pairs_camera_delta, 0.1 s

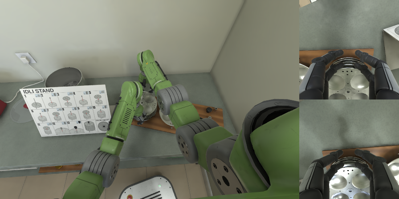R -16 -71 926, 1 54 84, 96 23 -15, 28, tips 18 -22 147, 18 22 147, -18 22 147, -18 -22 147. L -78 112 801, -1 60 80, -96 -23 15, 28, tips 18 22 146, 18 -22 146, -18 -22 146, -18 22 146. Base. Camera 807, 0 -57 -82

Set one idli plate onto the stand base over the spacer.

R: position x=-1 y=+3 z=-1 rotation rx=-0.1 ry=+0.0 rz=+0.0 grip=-1 thumb thumb_x=+0 thumb_y=+0 thumb_z=+0 index index_x=+0 index_y=+0 index_z=+0 middle middle_x=+0 middle_y=+0 middle_z=+0 ring ring_x=+0 ring_y=+1 ring_z=+0 | L: position x=+0 y=-3 z=+2 rotation rx=+0.1 ry=+0.0 rz=+0.0 grip=+1 thumb thumb_x=+0 thumb_y=+0 thumb_z=+0 index index_x=+0 index_y=+0 index_z=+0 middle middle_x=+0 middle_y=+0 middle_z=+0 ring ring_x=+0 ring_y=+0 ring_z=+0 | base forward=+0 left=+0 turn_left=+0.0
